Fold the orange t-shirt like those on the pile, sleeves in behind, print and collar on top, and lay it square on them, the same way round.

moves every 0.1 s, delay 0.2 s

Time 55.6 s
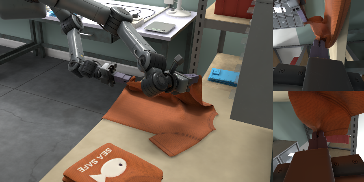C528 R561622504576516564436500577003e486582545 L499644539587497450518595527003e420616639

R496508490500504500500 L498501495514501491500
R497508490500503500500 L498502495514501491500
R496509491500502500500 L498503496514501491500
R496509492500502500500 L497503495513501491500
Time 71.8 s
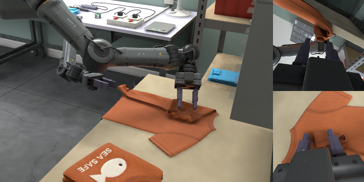C528 R552644485494564424400500507045e472599494 L480651539581495442558523578040e419617643

R500509500
R499509500
R499508500
R500507500
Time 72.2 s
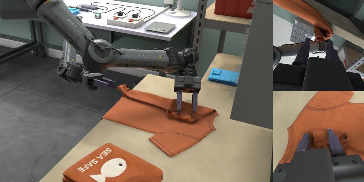C528 R552648485494564424400500507045e471600495 L480651539581495442558523578040e419617643

R500505500
hold
hold
R500500500500500500493
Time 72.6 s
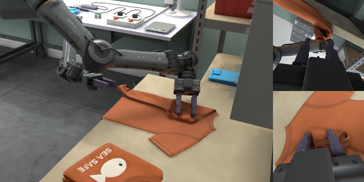C528 R552650485495564424400500507045e471600496 L480651539581495442558523578040e419617643

hold
hold
hold
R500500500500500500490
R500500500500500500490
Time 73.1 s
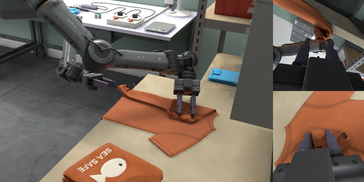C528 R552650485495564424400500507038e471601496 L480651539581495442558523578040e419617643

hold
hold
R500500500500500500492
hold
hold
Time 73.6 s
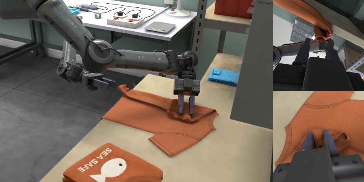C528 R552650485495564424400500507021e471601496 L480651539581495442558523578040e419617643

hold
R500500500500500500492
hold
hold
